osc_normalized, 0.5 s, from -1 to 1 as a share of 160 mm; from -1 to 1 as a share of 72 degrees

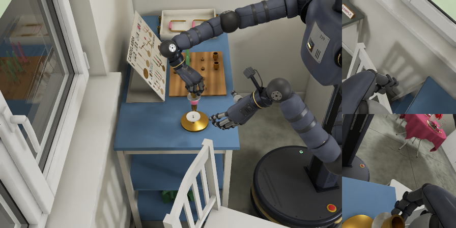R 588 -89 199, 1 0 -100, -74 67 0, 25, tips 15 26 125, 24 67 125, 6 65 126, -10 40 66, -21 39 60. L 551 219 394, 25 -80 -55, -75 -52 42, 96, tips 15 12 123, 21 -106 124, 4 -106 125, -13 -107 122, -28 -104 102. Base. Camera 843 1122 1332, -9 -69 -72, -98 18 -6

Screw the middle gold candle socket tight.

[0.005, -0.002, -0.002, -0.004, -0.002, -0.678, 0.83, 0.009, 0.067, -0.017, -0.005, -0.015, -0.005, 0.000, -0.015, -0.012, 0.000, 0.001, -0.018, 0.005, 0.000, -0.019, 0.000, 0.000, 0.000, 0.000, 0.000, 0.000, -1.00, 0.000, 0.000, 0.000, 0.000, 0.000, 0.000, 0.000, 0.000, 0.000, 0.000, 0.000, 0.000, 0.000, 0.000, 0.000, 0.000, 0.000, 0.000]
